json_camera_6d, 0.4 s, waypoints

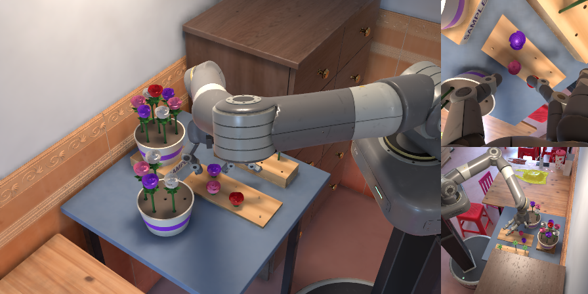R -24 55 1368, 5 76 64, 100 -6 -1, 51, tips 0 -38 176, 30 125 157, 0 36 179, -30 125 157. Base. Camera 1827, 0 -76 -65
{"arm": {"position": [-0.024, 0.055, 1.368], "rotation": [-0.030, -0.643, 0.765, 0.998, -0.056, -0.008], "gripper": 0.051, "thumb": [0.000, -0.038, 0.176], "index": [0.030, 0.125, 0.157], "middle": [0.000, 0.036, 0.179], "ring": [-0.030, 0.125, 0.157]}, "base": [0.000, 0.000, 0.000]}

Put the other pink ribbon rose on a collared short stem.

{"arm": {"position": [-0.021, 0.107, 1.411], "rotation": [-0.030, -0.648, 0.761, 0.999, -0.050, -0.003], "gripper": 0.051, "thumb": [0.000, -0.039, 0.176], "index": [0.030, 0.125, 0.157], "middle": [0.000, 0.036, 0.179], "ring": [-0.030, 0.125, 0.157]}, "base": [0.000, 0.000, 0.000]}
